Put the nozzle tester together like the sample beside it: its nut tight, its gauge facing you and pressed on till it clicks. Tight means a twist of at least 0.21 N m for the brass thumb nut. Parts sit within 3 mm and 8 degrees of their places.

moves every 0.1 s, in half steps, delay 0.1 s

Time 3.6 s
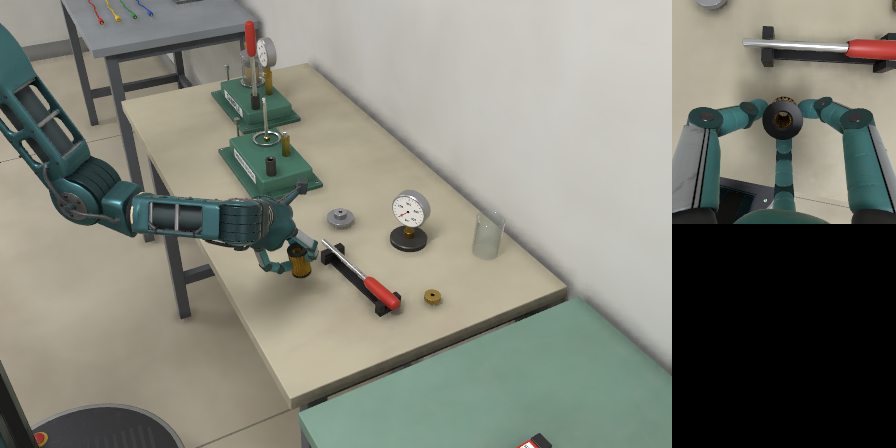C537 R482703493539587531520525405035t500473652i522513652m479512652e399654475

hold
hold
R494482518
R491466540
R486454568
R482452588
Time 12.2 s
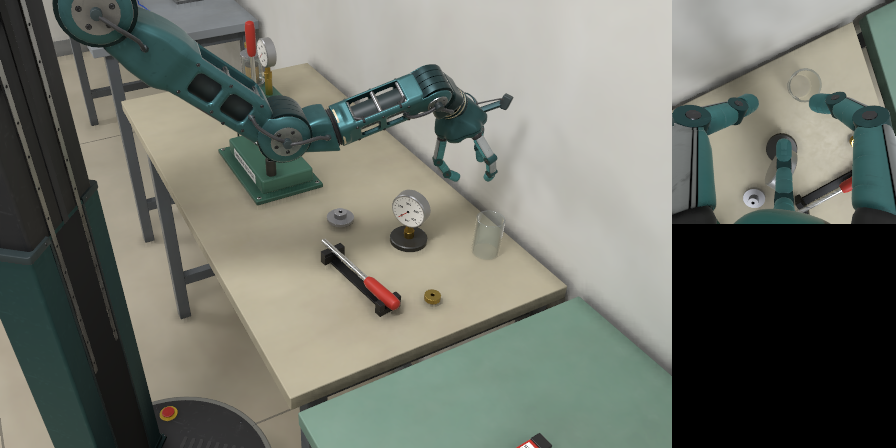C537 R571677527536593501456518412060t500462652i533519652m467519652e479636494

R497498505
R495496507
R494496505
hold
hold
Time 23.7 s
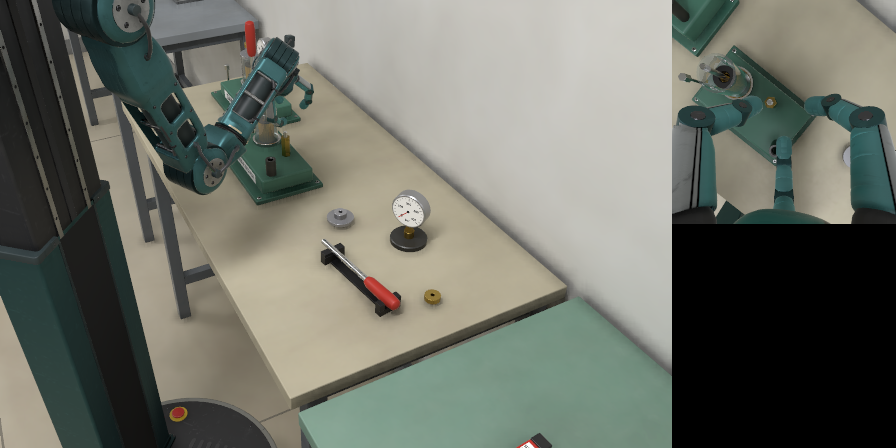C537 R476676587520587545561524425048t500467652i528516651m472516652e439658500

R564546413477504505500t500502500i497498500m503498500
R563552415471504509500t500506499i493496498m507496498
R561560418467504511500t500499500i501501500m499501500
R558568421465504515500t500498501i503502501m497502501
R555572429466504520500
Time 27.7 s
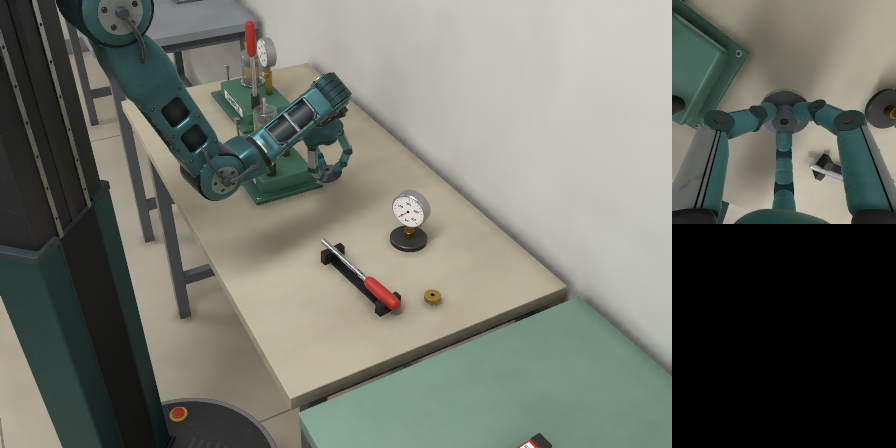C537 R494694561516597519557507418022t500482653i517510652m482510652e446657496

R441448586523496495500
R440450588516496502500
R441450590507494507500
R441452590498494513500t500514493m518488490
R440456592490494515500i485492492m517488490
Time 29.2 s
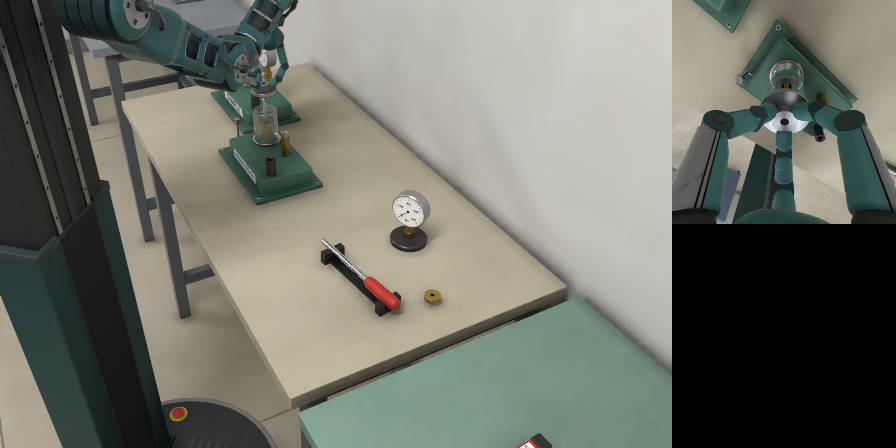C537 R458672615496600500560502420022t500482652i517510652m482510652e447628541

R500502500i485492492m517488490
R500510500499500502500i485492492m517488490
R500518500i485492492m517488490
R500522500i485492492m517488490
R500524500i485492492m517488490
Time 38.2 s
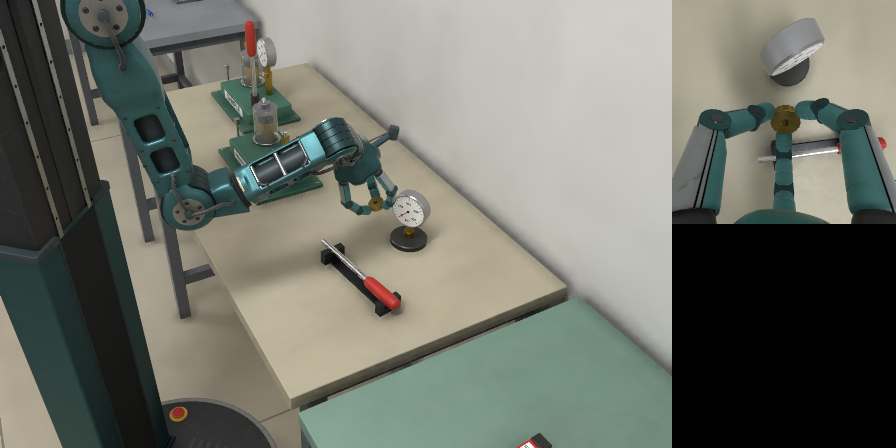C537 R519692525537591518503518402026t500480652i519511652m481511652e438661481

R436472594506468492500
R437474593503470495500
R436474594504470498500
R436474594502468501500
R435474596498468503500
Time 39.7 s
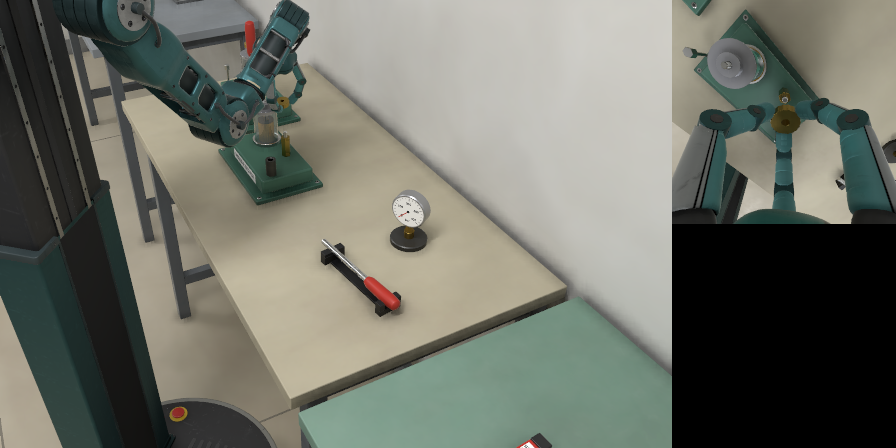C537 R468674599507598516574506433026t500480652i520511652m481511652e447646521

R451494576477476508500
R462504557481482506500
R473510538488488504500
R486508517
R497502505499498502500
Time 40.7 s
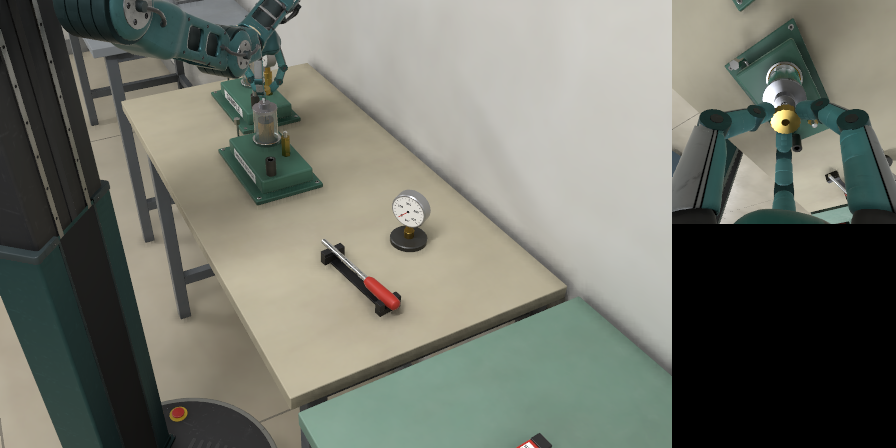C537 R458676614500600499584500446026t500480652i520511652m481511652e448623544

R500520500502506501500m517492492
R500512500500538500500m517492492
R502504501500574500500m516492492
R502500501500594500500m517492492
R502500501500596500500m517492492
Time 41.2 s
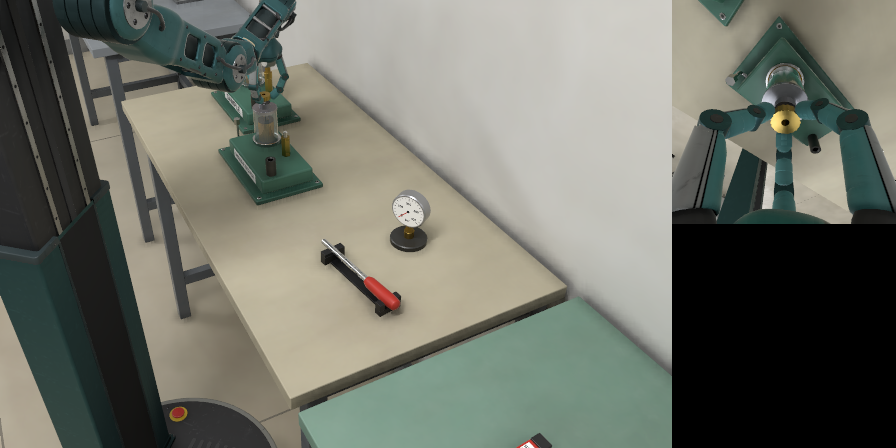C537 R458679615499600499561500421026t500480652i519511652m481511652e446628541

R502500501501574498500m517492492
R502500501501548498500m517492492
R502500501500522500500m517492492
Rm517492492
Rm517492492
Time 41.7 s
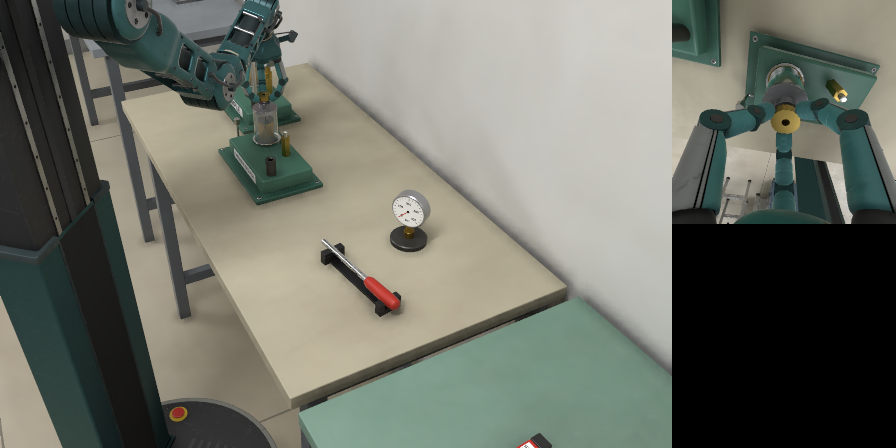C537 R458679615499600500518500402026t500480652i519511652m481511652e441636536

Rm517492492
Rt500509496i487493494m513494494
R502500501501500498500t500503499i496498498m505498498
Rt500499500i501500500m499500500
R502500494t500499500
R503500485t500498500i501501500m499501500
R506502477t500498500i502501500m498501500
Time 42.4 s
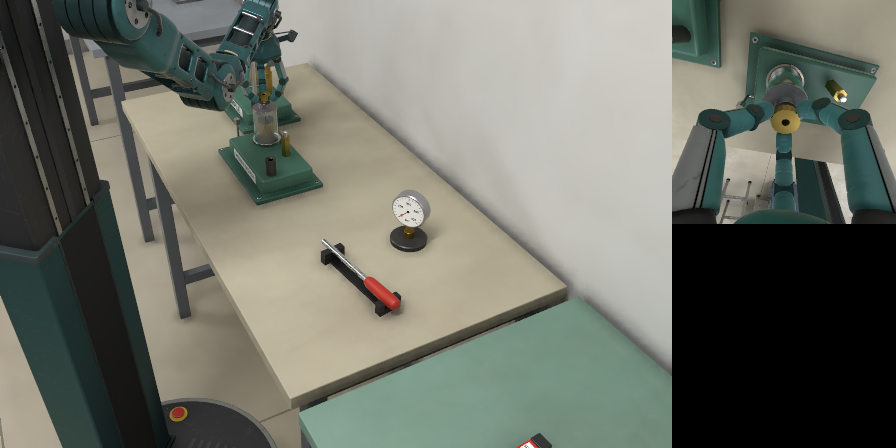C537 R458679615500600500518500402030t500478653i521512652m479512653e441636536

R509502470t500495499i505503500m495503500
R528502461t500491498i509505500m491505500
R544504452t500488497i513508500m487507500
R536504442t500490497i513507500m487507500
R507504439t500496497
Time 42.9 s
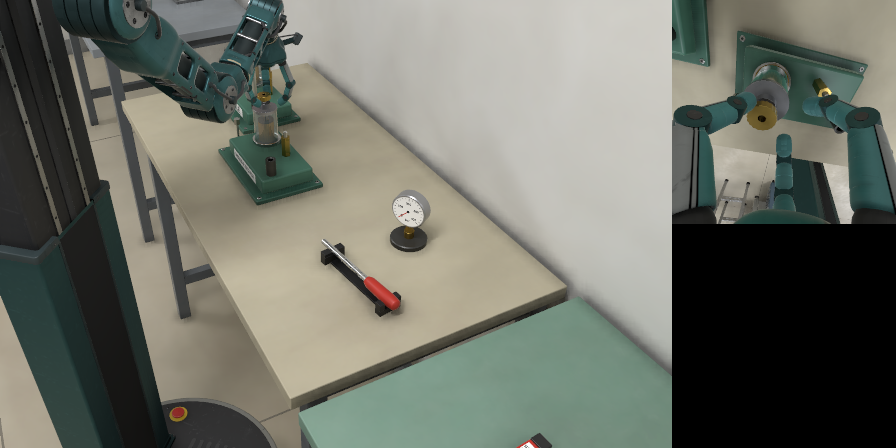C537 R462679608500600501518501402057t500456653i529517652m471517652e443640531

R472502453
R442502474t500506499
R431500507t500506500
R432500537t500500501
R475500556t500491503
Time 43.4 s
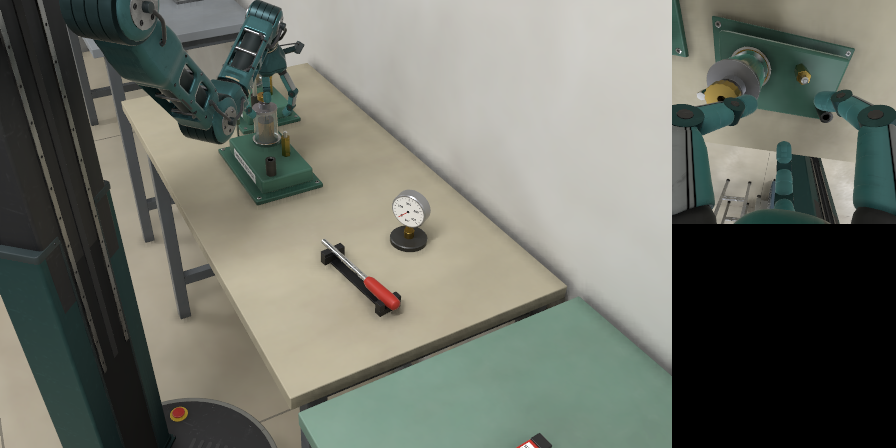C537 R460679599500600500515500401065t500464649i538522652m463522653e440646525

R518504557t500485504
R560506530t500485504
R571506494t500490503
R542502458
R501496444t500502500
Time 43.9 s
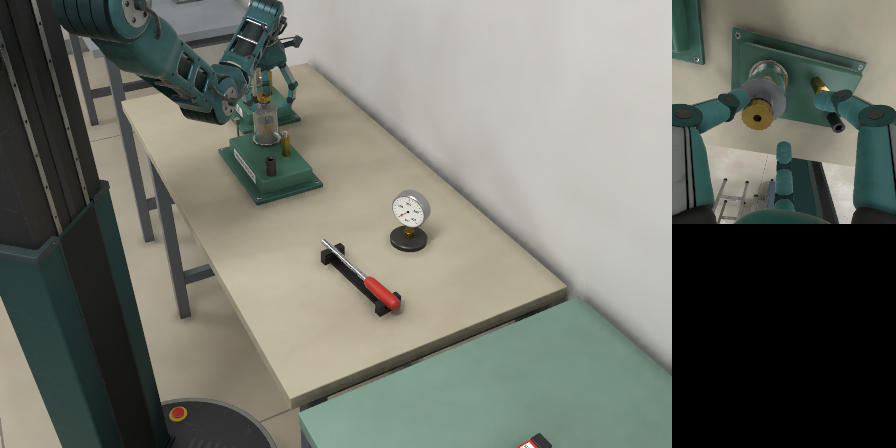C537 R463680608500600499518500402074t500451653i538522652m463522652e443641530

R464496455t500506499
R442500481t500508499
R434502517t500506499
R454502544t500497501
R492502556t500492502
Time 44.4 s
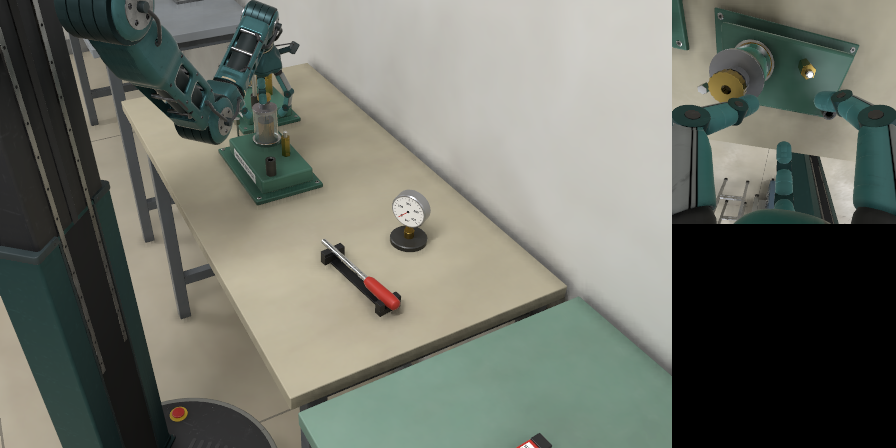C537 R458680599500600500517500401065t500465651i538522652m463522652e439646525

R529502552t500487503
R558502526t500487502
R570502495t500491501
R542502461
R507498446t500502500
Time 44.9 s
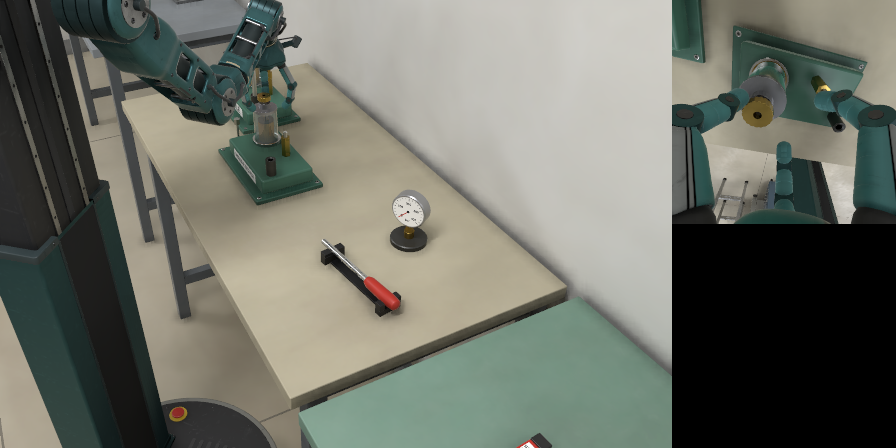C537 R462680607500600500518500402075t500451653i538522652m463522652e443641530

R468498455t500503499
R442500478t500507499
R429500513t500506499
R447500543
R488502558t500493501
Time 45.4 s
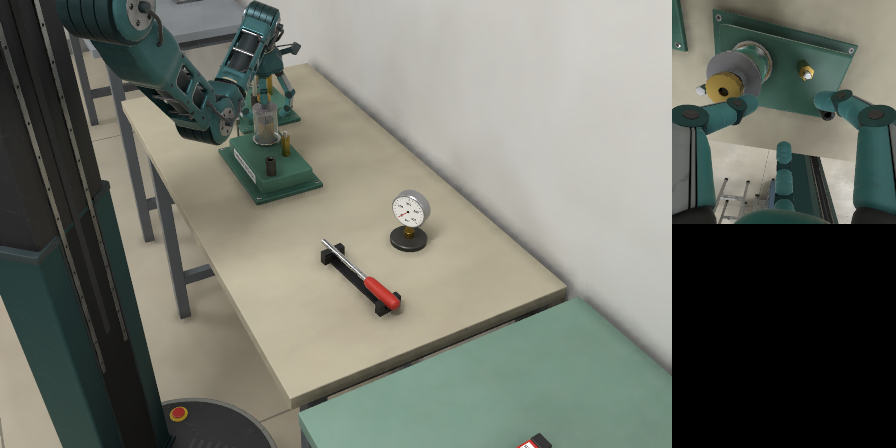C537 R458680599500600500516500401066t500463651i538522652m463522652e439646524

R526502557t500489502
R536502543t500489502
R524502525t500494501
Rt500499500
R496496502t500503500
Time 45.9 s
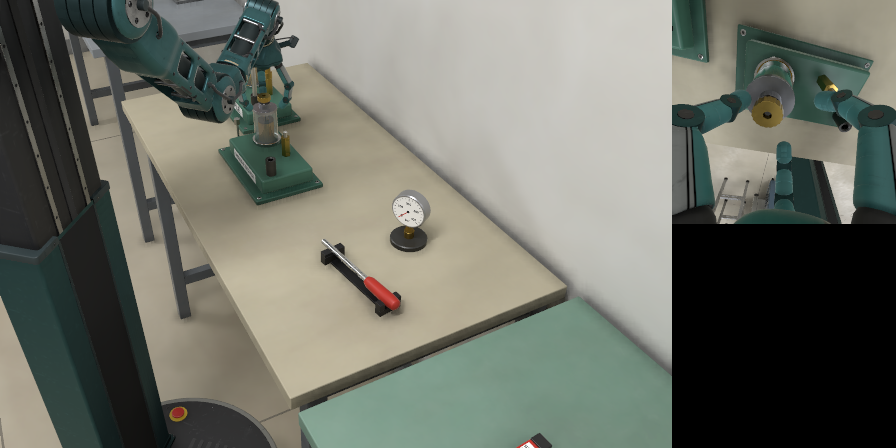C537 R459681610499600499518499402073t500453653i538522652m463522652e441640532

hold
Rt500503500
hold
hold
R504500498
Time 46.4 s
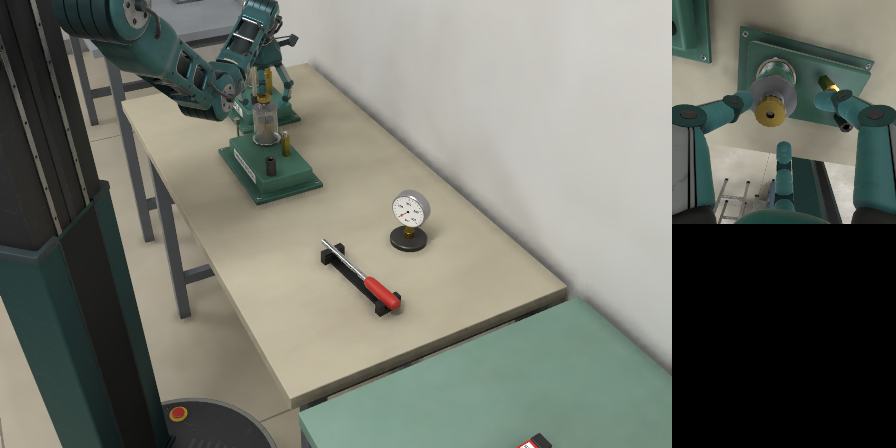C537 R459680610500600500518500402071t500456653i538522652m463522652e441639533

R502500497
hold
hold
hold
hold
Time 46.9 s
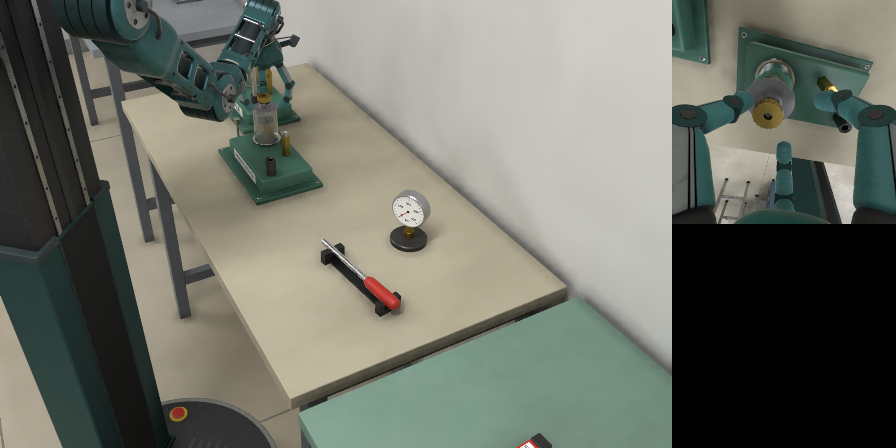C537 R459680610500600500518500402071t500456653i538522652m463522652e441639532

R523500485
R541500466
R531500449
R505500445
R471500458t500504499
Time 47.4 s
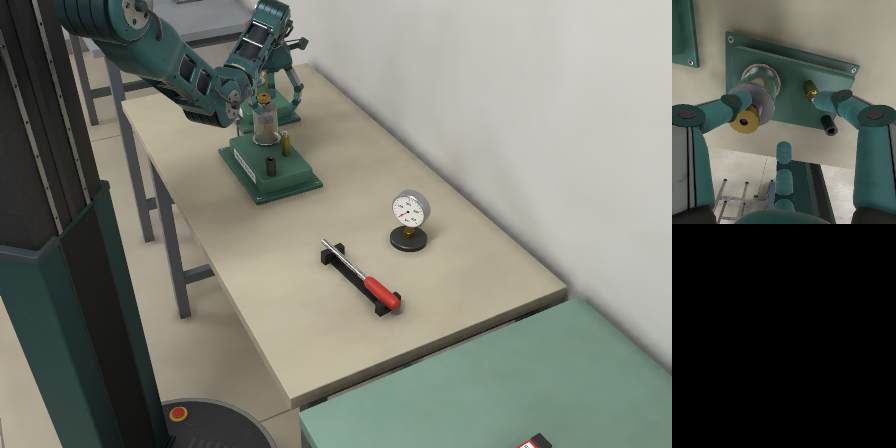C537 R465680605500600501518501402073t500453653i538522652m463522652e444642529

R447500477t500504499
R437500509
R454500541t500496501
R491502557t500492502
R527502556t500487503
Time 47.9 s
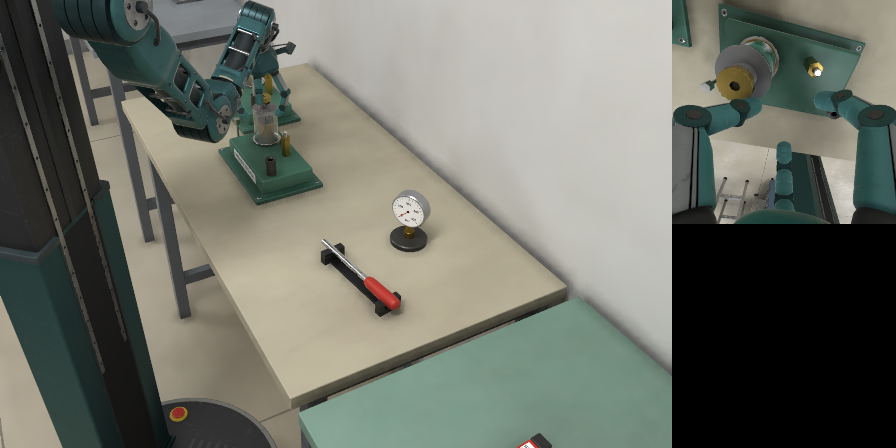C537 R456680601500600500517500402063t500468650i538522652m462522652e439645526

R560502533t500483503
R580504505t500488502
R566504486500504500500
R540498489t500497500i498499500m502499500
R496494509t500500499i493496500m504497500
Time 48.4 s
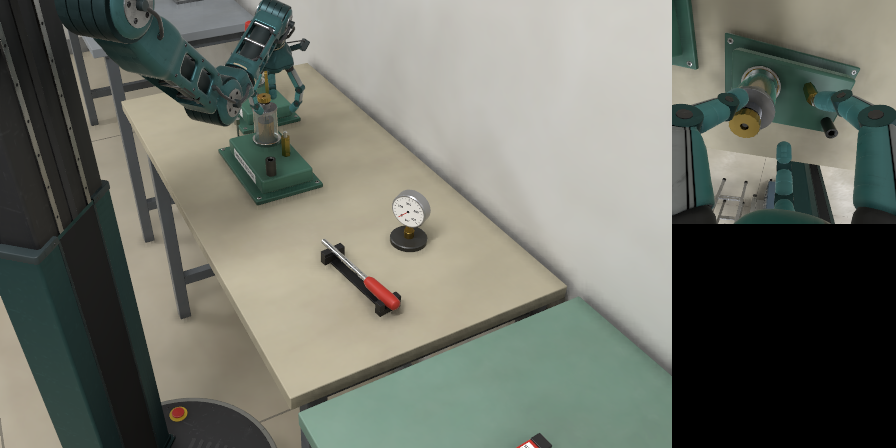C537 R467681607500600500518500402075t500450653i538522652m462522652e444640530

R461496531i491495500
R446500545t500500499i496498500m504497500
R454502544t500499500i496498500m504497500
R474500526m504497500
Rt500505500i495497499m504498499
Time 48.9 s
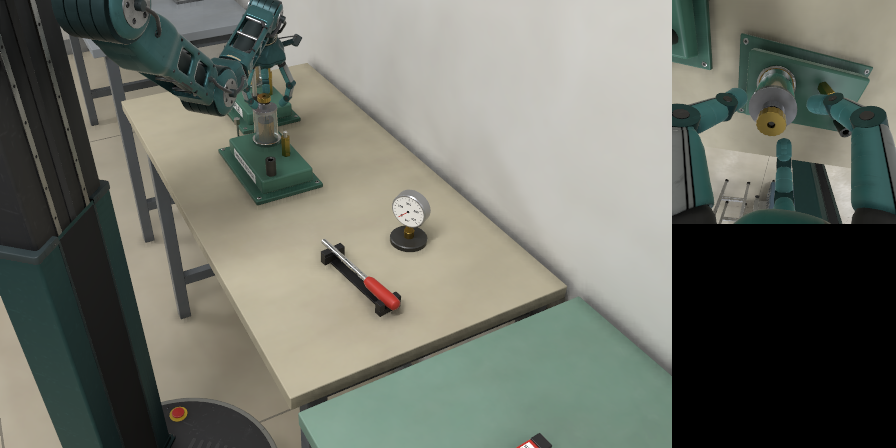C537 R459681613500600500517500402066t500449652i531518652m468519653e442637535

Rt500514498i486492495m513492495
Rt500504500i500500501m501499500
Rt500505500i504502501
Rt500503501
R499500502t500509501
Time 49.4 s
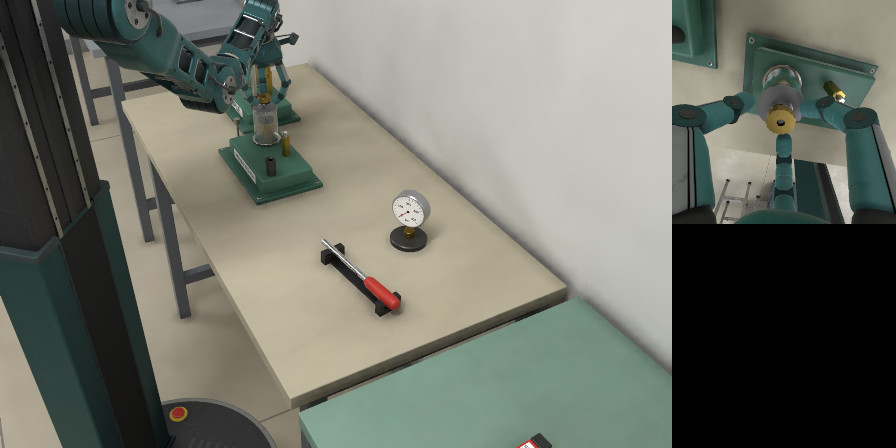C537 R458681614500600500517500402052t500457652i526515652m474515652e441637535

R497500500t500506499i491495497m509495497
Rt500515495i479488491m521488491
Rt500501500i501500501m499500501
Rt500499501i509505503m491505503
Ri513507504m488507503
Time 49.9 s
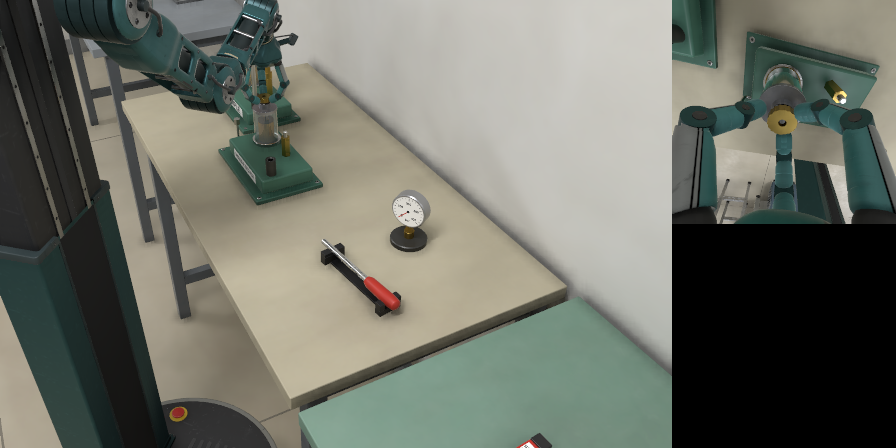C537 R458681614500600500517500402032t500471650i518511649m481511650e441637535

R500500503500480500500t500499501i506504501m494503501
R500500500500446500500i502501500
R501498498500420500500m501500500
R501498498500412500500
R502498501500410500500
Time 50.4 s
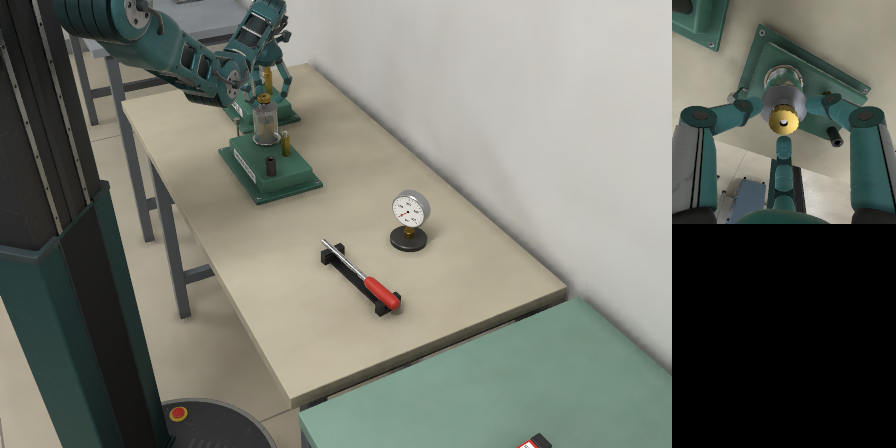C537 R458681614501600500548500412051t500467652i529517652m470517652e444634537

R502500501499410502500
R500500500499422502500t500506500i496497500m505497500
R499498502502444501500t500511500i491495500m509495500
R498498499502468501500t500512500i490494500m510494500
R501498498500486500500i490494500m510494500
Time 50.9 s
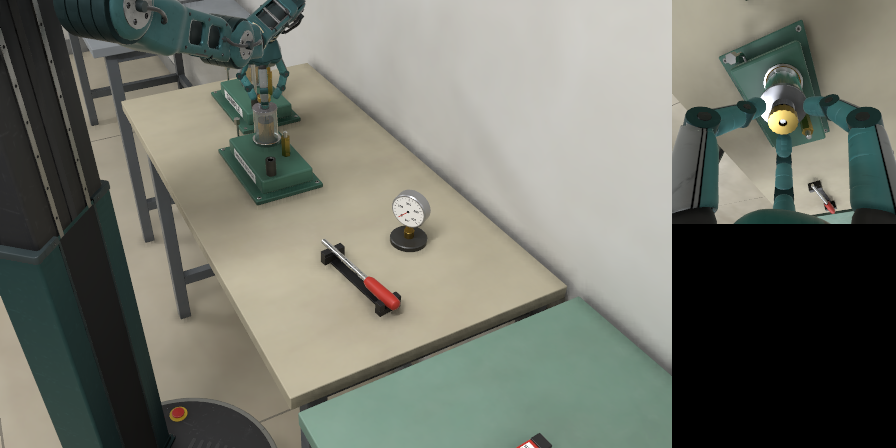C537 R458681615500600500593500463042t500472653i526515652m475515653e450618547

R501500498t500503500i496498500m505497500
Ri499500500m502499499
R501502498500518500500t500512495i489493494m513493493
R501502498500550500500t500520490i478487487m523487486
R501500498500578500500t500525487i473484482m528484481
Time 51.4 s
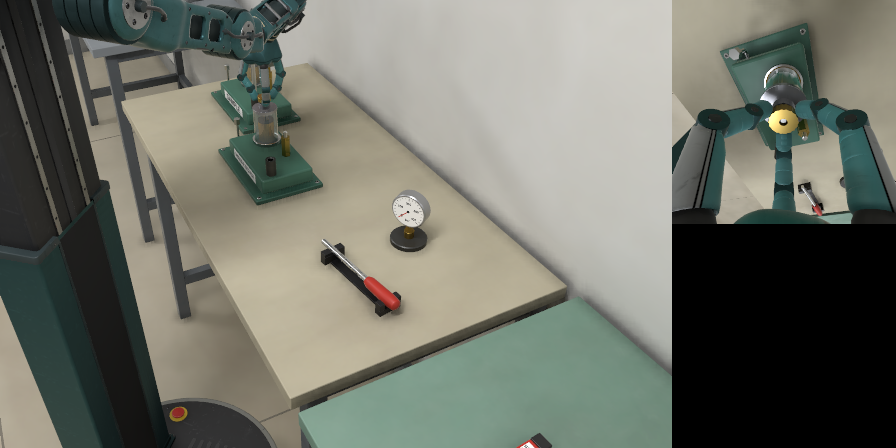C537 R458681614500600500594500466028t500478653i519511652m481511653e450617547

R501500498500594500500t500525487m528483481
R501500498500600500500t500526486i472484481m529483480
R500498500500602500500m530482480
R500498500500594500500
R500498500501558498500
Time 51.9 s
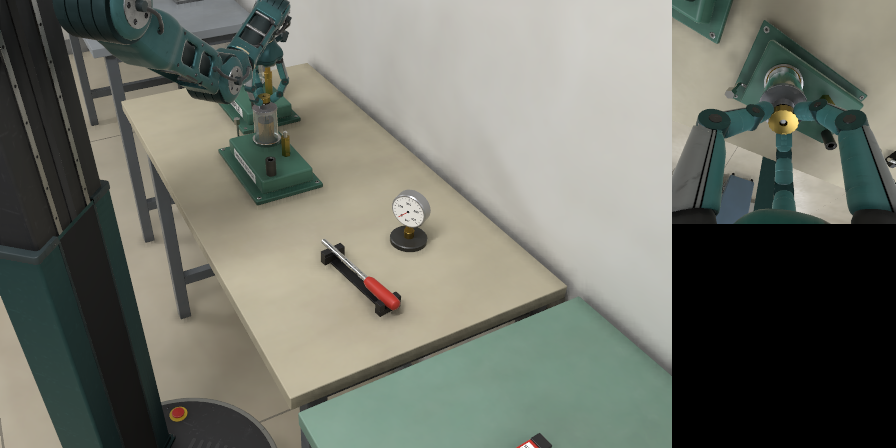C537 R458681614500600499541500409025t500479652i518510651m482510652e444634537

R500498500501522498500
hold
hold
R502498501500528500500
R502498501500554500500
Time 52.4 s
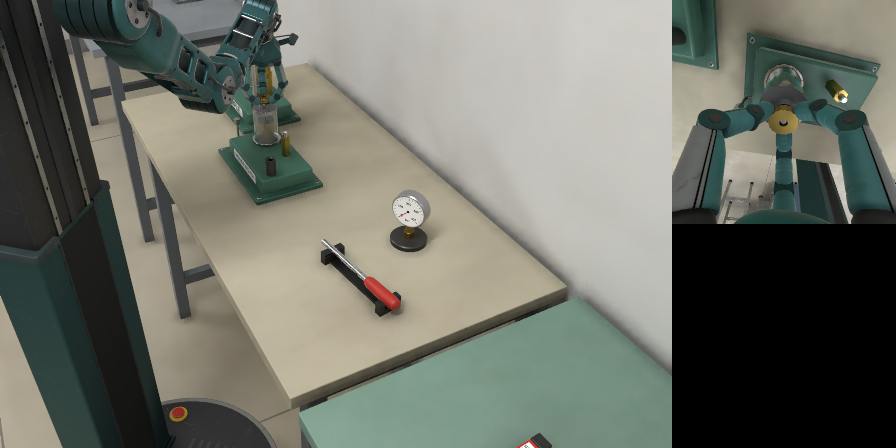C537 R458681614500600500516500401025t500479652i518510652m482510652e441637535

R502498501500544500500
Ri472483481m529482479
hold
Ri472483481m529482479
Rt500520490i478487487m523486486
